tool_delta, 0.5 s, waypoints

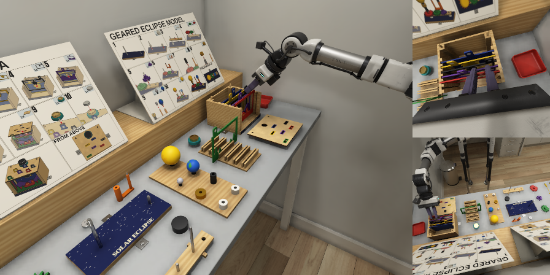R 146 379 894, -52 77 37, 58 0 81, 19. Base. Camera 1260, -2 55 83, 100 4 0

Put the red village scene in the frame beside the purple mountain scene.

R494500507500500500517
